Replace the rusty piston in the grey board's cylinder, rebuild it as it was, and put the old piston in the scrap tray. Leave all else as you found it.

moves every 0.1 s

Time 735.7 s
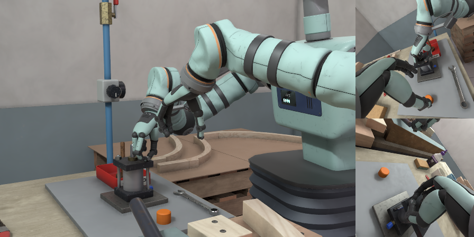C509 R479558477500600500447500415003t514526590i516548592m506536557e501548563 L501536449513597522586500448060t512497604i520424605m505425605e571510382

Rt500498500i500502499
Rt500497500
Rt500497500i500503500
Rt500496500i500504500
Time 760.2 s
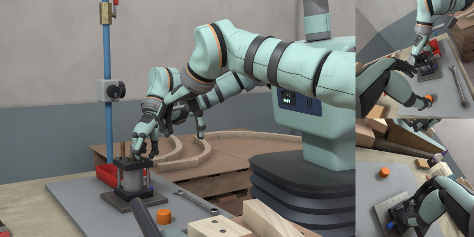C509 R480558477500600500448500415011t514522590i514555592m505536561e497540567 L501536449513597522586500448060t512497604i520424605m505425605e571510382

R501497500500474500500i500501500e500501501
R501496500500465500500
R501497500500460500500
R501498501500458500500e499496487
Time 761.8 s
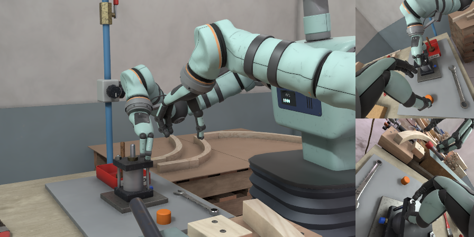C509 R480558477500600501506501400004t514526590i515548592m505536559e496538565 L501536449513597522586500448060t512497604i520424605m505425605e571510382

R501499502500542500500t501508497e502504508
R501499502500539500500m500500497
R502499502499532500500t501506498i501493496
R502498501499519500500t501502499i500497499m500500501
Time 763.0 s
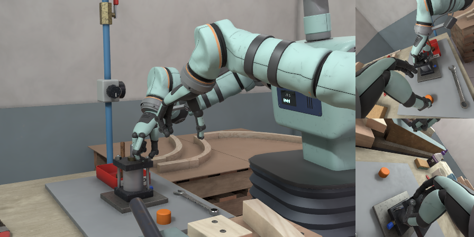C509 R480558477501600500447500416011t514522590i515555592m505536559e496539567 L501536449513597522586500448060t512497604i520424605m505425605e571510382

R501498501500498501500
R501498501500487501500i499500500
R501497501500474500500
R501497500500464500500e499499498
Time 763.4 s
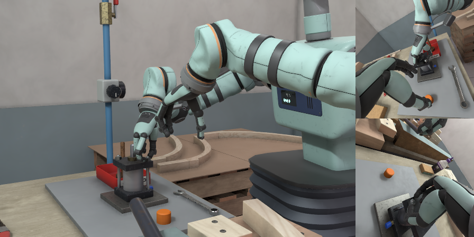C509 R480558477500600501459500409011t514523590i515556591m505536562e496538568 L501536449513597522586500448060t512497604i520424605m505425605e571510382

R501497500500460500500
R502498500500458500500
R502499500500458500500e498495482
R502500500499462500500
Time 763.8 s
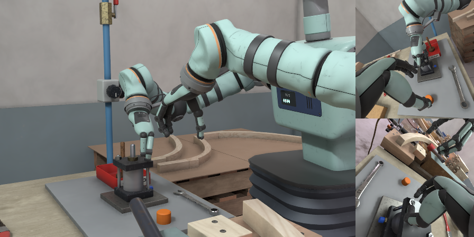C509 R480558477500600501526501403011t514523590i514556592m505536562e495536563 L501536449513597522586500448060t512497604i520424605m505425605e571510382

R502500500499468500500
R501499501500481500500
hold
hold
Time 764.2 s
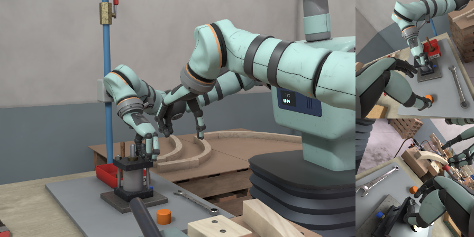C509 R480558477500600500554500416011t514523590i514556592m505536562e494534558 L501536448513597522586500448060t512497604i520424605m505425605e571510382

hold
R501499501500488501500t501505500i501495500
R502499500499479501500
R501498500499485500500i501495500
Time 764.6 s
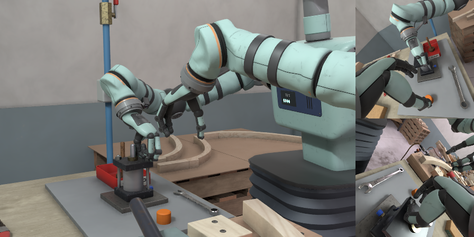C509 R480558477499600500567500425007t514525590i515553592m505536562e494533555 L501536449513597522586500448060t512497604i520424605m505425605e571510382

R501498501500494500500t500498500i500495500
Ri500495500
Ri500495500
R501499501500501500500i501495500
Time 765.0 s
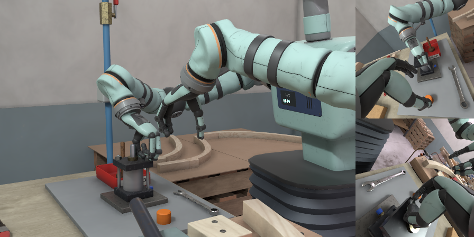C509 R480558477499600500571500429006t515524591i515548592m505536562e494532554 L501536449513597522586500448060t512497604i520424605m505425605e571510382

R501499501500504500500t500502499i500498498
R500499501500517500500t500506498i501496497m500500498
R499499502500531500500t501510496i502493495m500500497
R500498503500542500500e504514524
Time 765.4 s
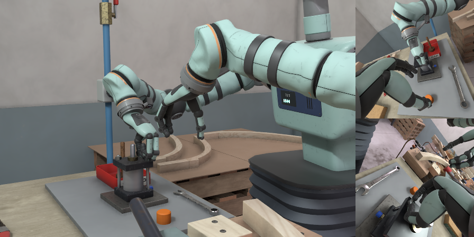C509 R480558476499600500551501414004t514525590i516547591m505536560e494534559 L501536448513597522586500448060t512497604i520424605m505425605e571510382

R500499503500548500500t501509496i501491495m500500497
R501499502500549500500m500500497
R501498502500549500500i500490495e502504512
R501499502499545500500m500500497
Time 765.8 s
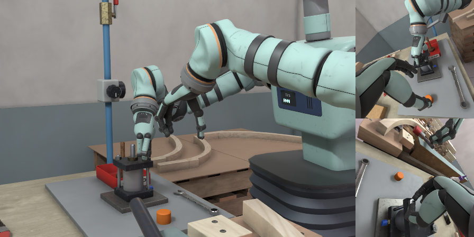C509 R480558477500600501480501402003t514526590i515547592m505536557e496537568 L501536449513597522586500448060t512497604i520424605m505425605e571510382

R501499501499538500500t501507497i501492496m500500498
R501499501500523500500t501502499i501497498m500500501
Rt500499500i500501500
Rt500498500i500502500
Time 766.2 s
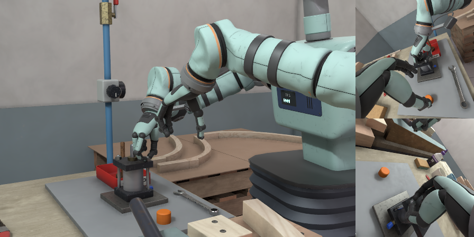C509 R480558477500600501446501416003t514526590i515548592m505536556e495537567 L501536449513597522586500448060t512497604i520424605m505425605e571510382

Rt500497500i500502500
Rt500497500i499503500
R501498501t500495500i499506500m500500501
Rt500498500i499506499m500500502
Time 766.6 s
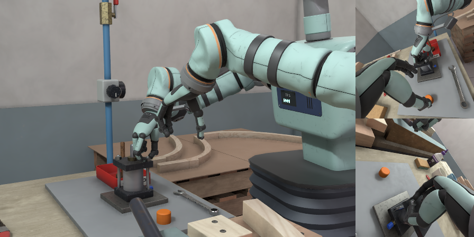C509 R480558477500600501447501416009t514522590i515551592m505536557e495537567 L501536449513597522586500448060t512497604i520424605m505425605e571510382

Rt501501500m500500504
hold
R501498501500498500500i500501500m500500503
R501498501500487500500
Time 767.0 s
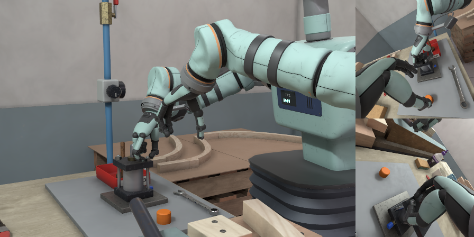C509 R480558477500600501448501415011t515523590i514556591m505536561e495537567 L501536449513597522586500448060t512497604i520424605m505425605e571510382

R501497500500474500500
R501497500499465500500e501501499
R501497500499460500500
R501498501499458500500
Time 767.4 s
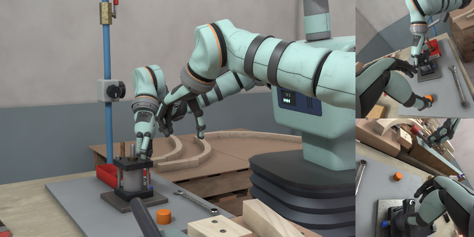C509 R480557477500600501494501400011t515523590i514556591m505536562e495536567 L501536449513597522586500448060t512497604i520424605m505425605e571510382

R501499500500458500500t500502500i500497500e498496482
R502500500500462500500t500505500i500495500
R502500500499468500500
R501499501499481500500i501495500
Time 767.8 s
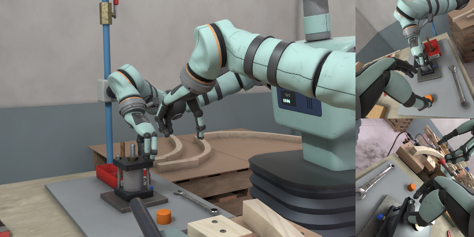C509 R480558477500600500549500413006t515526590i515552592m505536562e494534560 L501536449513597522586500448060t512497604i520424605m505425605e571510382

R501499501500493501500t500497500i501495500
Ri501495500
R501499501500503500500i500495500
R501499501500516500500t500501499i500499499
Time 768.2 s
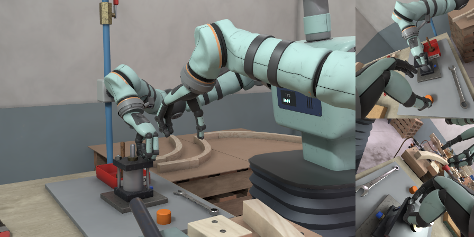C509 R480558476500600500553500415006t515523590i516547592m505536562e494534559 L501536449513597522586500448060t512497604i520424605m505425605e571510382

R500499502501531500500t500505498i500497497m500501499
R500499502500541500500t500509497i501494496m500500497e503508520
R500498502500545500500t501509497i502492496
R501498502500542500500m500500497e502504511
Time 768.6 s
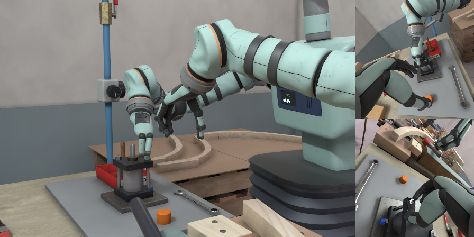C509 R480558477500600501499501400004t514526590i516548592m505536560e495536567 L501536449513597522586500448060t512497604i520424605m505425605e571510382

R501499501499536500500t501506497i501493496
R501499501499522500500t500502499i499497498m500500501
Rt500499500i499501500
Rt500498500i500502500
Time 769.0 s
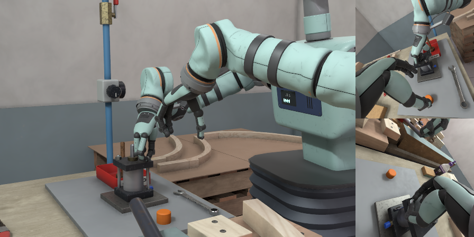C509 R480558477500600500465500406004t514526590i515548592m505536559e495537569 L501536449513597522586500448060t512497604i520424605m505425605e571510382

Rt500497501i500502500
Rt499497500i499503500
Rt499496500i499503500
Rt500498500i499505500m500500501
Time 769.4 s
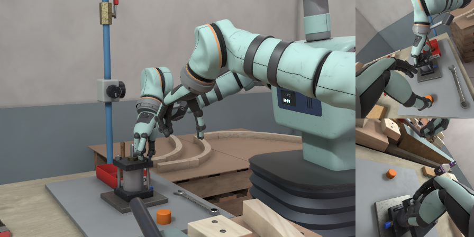C509 R480558477500600500465500406010t513521590i515552592m505536560e495537569 L501536449513597522586500448060t512497604i520424605m505425605e571510382

Rt501500500m500500502
Rt501502500i500503500
R501498501500498500500
R501497501500487500500i500501500
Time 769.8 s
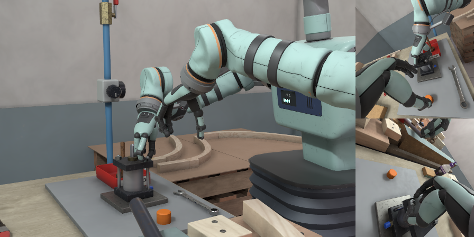C509 R480558477500600500469500405010t514523590i515555592m505536562e495537569 L501536449513597522586500448060t512497604i520424605m505425605e571510382

R501497500500474501500
R501497500500464501500m500500501
R502497500500460500500e498497485
R501498500500458500500
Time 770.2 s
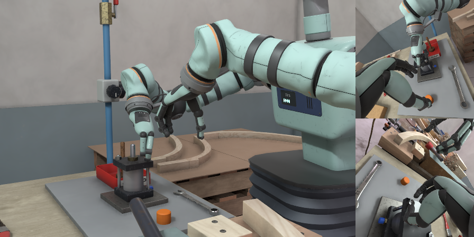C509 R480557477500600501515501401010t514523590i515556592m505536562e494535566 L501536449513597522586500448060t512497604i520424605m505425605e571510382

R502500500500458500500
R502500501499462500500
R502500501499468500500
R502499501500481500500
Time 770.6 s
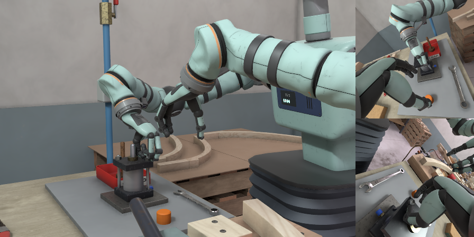C509 R480558476500600500569500427010t514523590i515556592m505536563e493531556 L501536449513597522586500448060t512497604i520424605m505425605e571510382

hold
hold
hold
R500499501500502500500t500505500i500495500
R500499501500504500500
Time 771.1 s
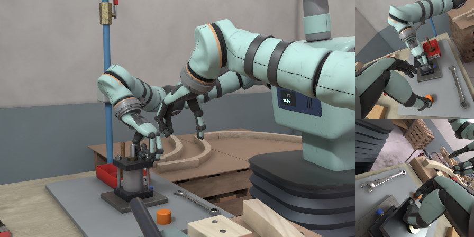C509 R480558476500600500570500428009t514524590i515555592m505536563e493530555 L501536449513597522586500448060t512497604i520424605m505425605e571510382

Ri500495500
Rt500498500i501495500
Ri501495500
Ri501494500
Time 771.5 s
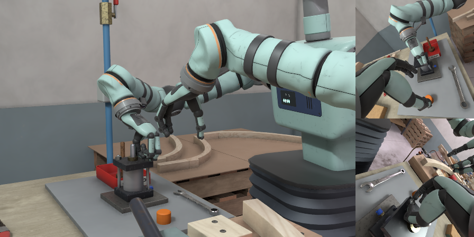C509 R480558477500600500568500426005t514525590i515550592m505536563e493531555 L501536449513597522586500448060t512497604i520424605m505425605e571510382

R501498501500501500500i500499499
R501498502500504500500t500504499i500497498m500500499
R500499502500517501500t501508497i501494495m500500497
R500499502500532500500t501510496i502492495e503512520
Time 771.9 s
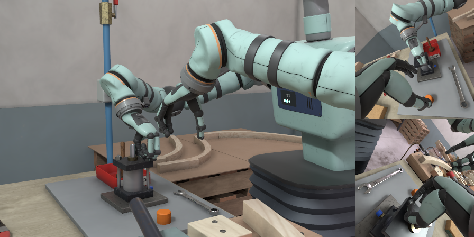C509 R480558476499600501559501419004t514525590i515547592m505536561e493532558 L501536448513597522586500448060t512497604i520424605m505425605e571510382

R500499503500539500500m500500497
R500499502500537500500t501507497i501493496
R501499502499523500500t501502499i499497499m500500501
Rt501499500i499500500
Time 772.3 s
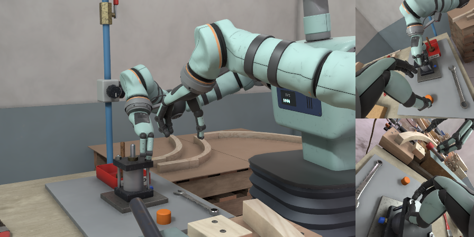C509 R480558477500600500514500401004t513526590i516548592m505536559e494535566 L501536449513597522586500448060t512497604i520424605m505425605e571510382

R501499501t501498500i499501500
Rt501497500i500502499
Rt500496500i499503499
Rt500496500i500504500
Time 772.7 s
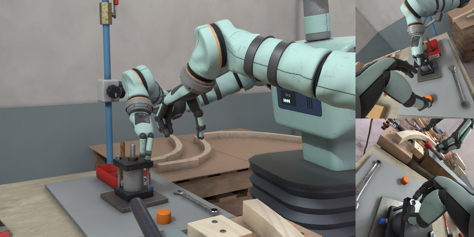C509 R480558477500600500513500401008t514523590i515550591m505536560e495535567 L501536449513597522586500448060t512497604i520424605m505425605e571510382

Rt500498500i499504500
Rt500501500i499505500m500500501
R501498501500495500500t501502500
R501498501500491500500m500500502
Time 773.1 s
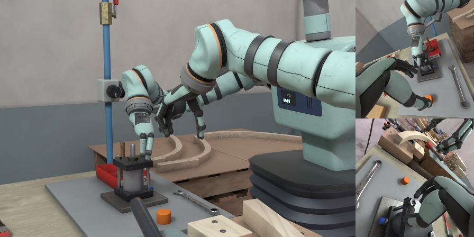C509 R480558477500600500514500401011t514521590i515555591m505536561e494535566 L501536449513597522586500448060t512497604i520424605m505425605e571510382

R501498500500494500500
hold
R501499501
hold
hold
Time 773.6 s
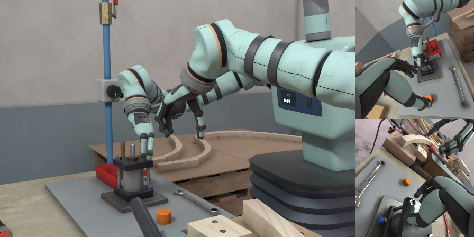C509 R480558477500600500521500402011t515523590i514556591m505536562e494535566 L501536449513597522586500448060t512497604i520424605m505425605e571510382

hold
R501498501500490500500t500505500i501495500
R501498501500482500500
R501498501500486500500
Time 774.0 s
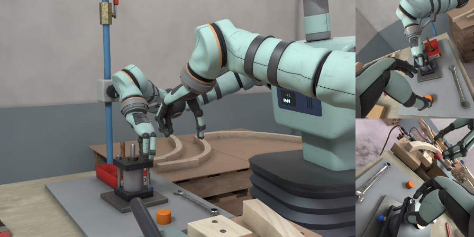C509 R480558477500600500537500407006t515526590i515552591m505536562e494534563 L501536449513597522586500448060t512497604i520424605m505425605e571510382

Rt500497500i501495500
R501499501t500497500i500495500
Ri500495500
R501499501500501500500i500497500
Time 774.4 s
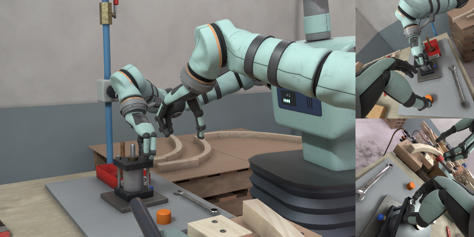C509 R480558477500600500539500408006t515523590i515548592m505536562e494533563 L501536449513597522586500448060t512497604i520424605m505425605e571510382

R501498501500504500500t500502500i500498499m500500499
R500499502500517501500t500506498i501496497m500500498e502506508
R499499502500532501500t501509496i502493495m500500497
R500499503500539500500m500500497
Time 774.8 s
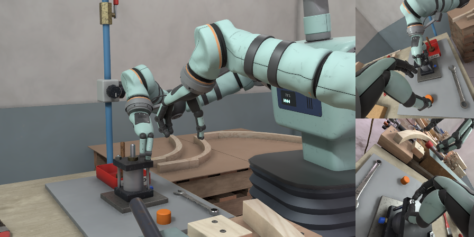C509 R480558477499600501506501400004t514526590i516548591m505536560e494535566 L501536448513597522586500448060t512497604i520424605m505425605e571510382

R500498502499537500500t501505498i501494497
R501498502499523500500t501502499i500497499m500500501
Rt501499500i499500500m500500502
Rt501498500i499501500
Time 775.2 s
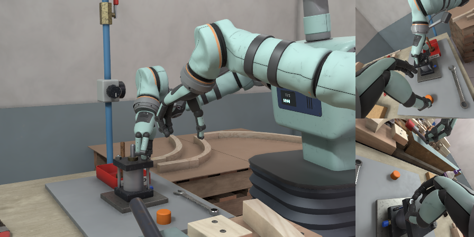C509 R480558477500600500478500402004t513526590i516549592m505536560e494534570 L501536449513597522586500448060t512497604i520424605m505425605e571510382

Rt501496501i500502500
Rt500496501i499503500
Rt500497500i499503500
Rt500500499i499503499
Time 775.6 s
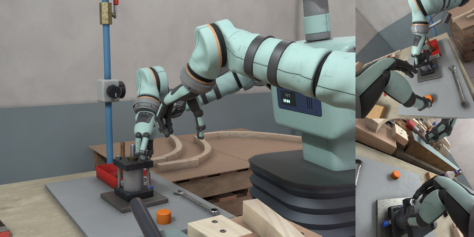C509 R480558477500600500479500402010t514521591i515552592m505536561e494535570 L501536449513597522586500448060t512497604i520424605m505425605e571510382

Ri499504500m500500501
hold
R501499500500497500500t501501500
R501498500500484500500i500501500e501502494
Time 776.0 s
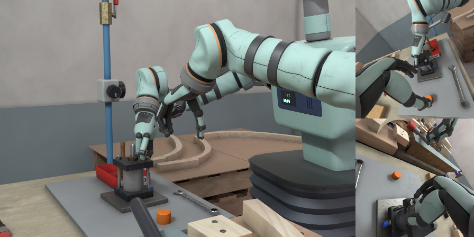C509 R480558477500600500484500401010t514523590i514555592m505536562e494535570 L501536449513597522586500448060t512497604i520424605m505425605e571510382

R501497501500468500500
R501497501500457500500
R502498500500452500500m500500501e498494473
R502499500499454500500
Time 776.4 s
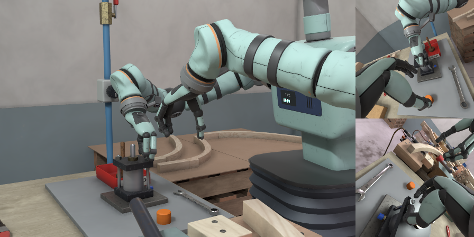C509 R480558477500600500547500412010t515523590i515555592m505536562e494533563 L501536449513597522586500448060t512497604i520424605m505425605e571510382

R502500500499461500500
R502499500500477500500
R501498501500492500500
hold
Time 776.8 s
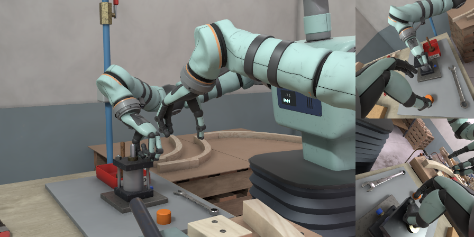C509 R480558477500600500570500429010t515523590i515556592m505536563e493530555 L501536448513597522586500448060t512497604i520424605m505425605e571510382

hold
R501493501
R500486501i500501500
R492476503500500501500
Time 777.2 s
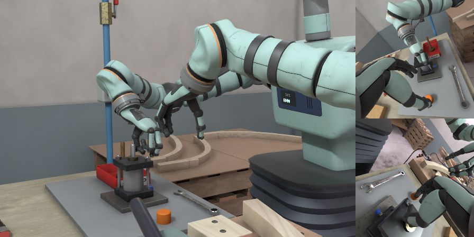C509 R480554477500600500570500429011t515523590i515556592m505536563e493528555 L501536449513597522586500448060t512497604i520424605m505425605e571510382

R481470505500499501500t500499501i500502500
R467480507i500501500
R458496509500499500500
R469516507
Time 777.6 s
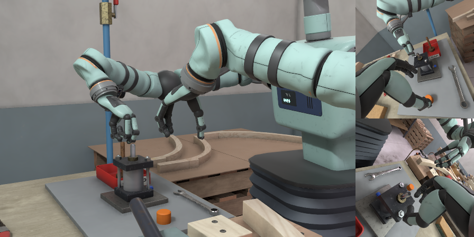C509 R465549480500600500571500430012t515522591i514557592m505536563e491519550 L501536449513597522586500448060t512497604i520424605m505425605e571510382

R487528504
R498523502
R501511501
R502504501
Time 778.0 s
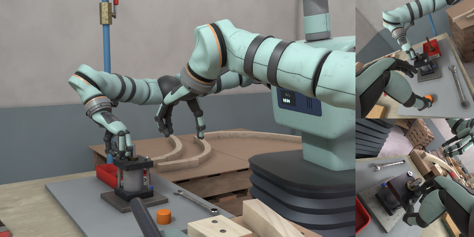C509 R463558480500600500571500430012t515522591i514557592m505536563e492523548 L501536449513597522586500448060t512497604i520424605m505425605e571510382

hold
hold
hold
R501499501500495500500t500506500i500495500
R502499501500491500500
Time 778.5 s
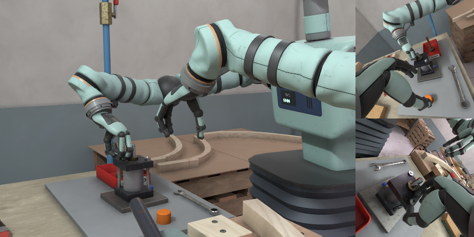C509 R463558480500600500573500432011t515523591i514556592m505536563e492522547 L501536449513597522586500448060t512497604i520424605m505425605e571510382

R502499501500493500500i501495500
Rt500497500i501495500
R502498501t500497499i501495500
Ri500495500
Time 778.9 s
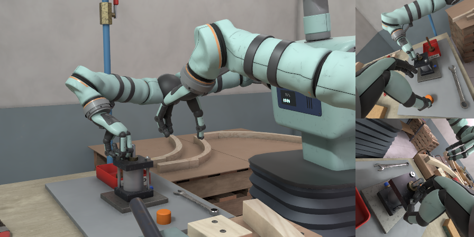C509 R463558480500600500577500437007t515524591i515550592m505536563e493522545 L501536449513597522586500448060t512497604i520424605m505425605e571510382

Ri500495500
R501498502500503500500i501495500
R500498502500515500500t500501500i500498499
R500499502500528500500t500505499i501496497m500500498
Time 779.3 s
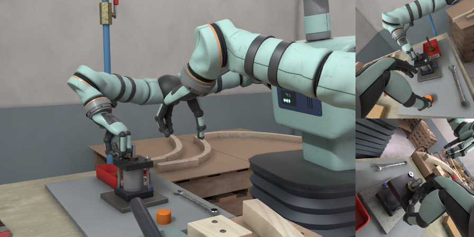C509 R463558480500600500571501429006t515523590i516546593m505536563e492523548 L501536448513597522586500448060t512497604i520424605m505425605e571510382

R500499503500533500500t500508497i501494495m500500497
R500498503500532500500i501494496m500500498
R500498502499520500500t501501499i501497499m500500501
Rt501497500i500499500
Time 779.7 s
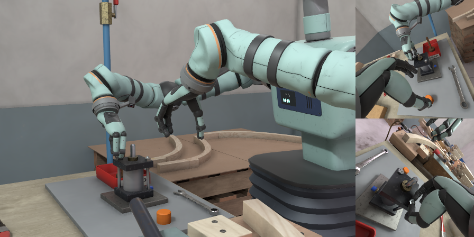C509 R463558480499600501536501407004t514525590i515547592m505536561e492528560 L501536449513597522586500448060t512497604i520424605m505425605e571510382

Rt501496501i500501500
Rt500495501m500500501
Rt500496500i500502500
Ri500504500
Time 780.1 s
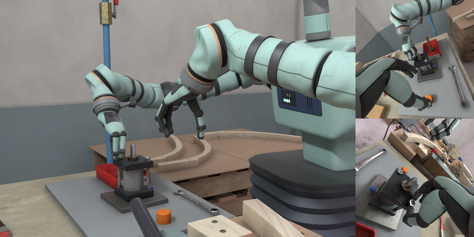C509 R463558480500600500536500407009t514521591i515548592m505536562e492528560 L501536448513597522586500448060t512497604i520424605m505425605e571510382

Rt500500499
Rt500502500i499503500
Rt500503500i499505499
Rt500503500
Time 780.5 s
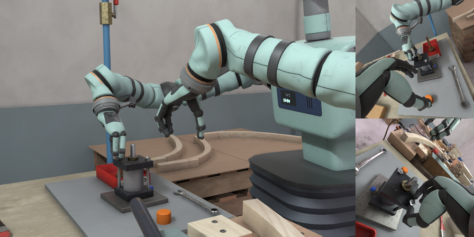C509 R463558480500600500536500407011t514521590i515553592m505536562e492528560 L501536449513597522586500448060t512497604i520424605m505425605e571510382

hold
Ri500501500
hold
hold
R502499501500491500500t500505500i500495500
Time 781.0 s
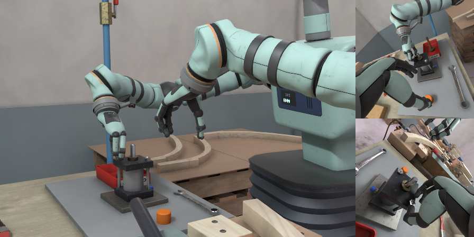C509 R463558480500600500537500407010t514523590i515556592m505536562e492528560 L501536449513597522586500448060t512497604i520424605m505425605e571510382

R502499500500483500500
R501499500500487500500i500495500
Rt500498500i501495500
Ri501495500
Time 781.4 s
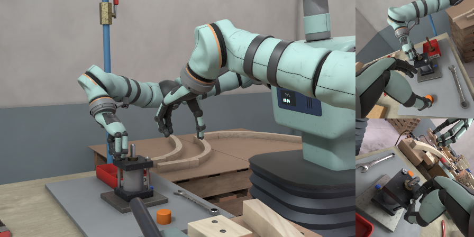C509 R463558480500600500551500414006t514525591i515550592m505536562e492527556 L501536449513597522586500448060t512497604i520424605m505425605e571510382

Ri501495500
R501498501500501500500i500495500
R501498501500504500500t500502499i500498499
R500499502500517500500t501506498i501496497m500500498
